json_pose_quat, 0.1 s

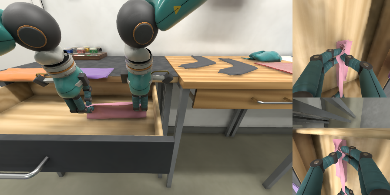R 516 19 743, 39 2 -92, -92 -2 -40, 0, tips 0 -5 143, 12 7 146, -12 7 146. L 512 192 737, 40 0 -92, 92 0 40, 0, tips 0 5 143, 12 -6 145, -12 -6 145. Base. Head 0 29. Camera 188 0 945, 88 0 -48, 0 -100 0
{"right": {"position": [0.516, 0.019, 0.743], "rotation": [0.147, -0.702, 0.683, -0.138], "gripper": 0.000, "thumb": [0.000, -0.005, 0.143], "index": [0.012, 0.007, 0.146], "middle": [-0.012, 0.007, 0.146]}, "left": {"position": [0.512, 0.192, 0.737], "rotation": [0.141, 0.692, 0.693, 0.144], "gripper": 0.000, "thumb": [0.000, 0.005, 0.143], "index": [0.012, -0.006, 0.145], "middle": [-0.012, -0.006, 0.145]}, "base": [0.000, 0.000, 0.000], "head": [0.000, 0.498]}

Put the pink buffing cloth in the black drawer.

{"right": {"position": [0.505, 0.018, 0.732], "rotation": [0.135, -0.705, 0.685, -0.126], "thumb": [0.000, 0.018, 0.129], "index": [0.012, -0.013, 0.135], "middle": [-0.012, -0.013, 0.136]}, "left": {"position": [0.501, 0.192, 0.727], "rotation": [0.132, 0.694, 0.695, 0.135], "thumb": [0.000, -0.017, 0.129], "index": [0.012, 0.010, 0.136], "middle": [-0.012, 0.012, 0.136]}, "head": [-0.002, 0.498]}
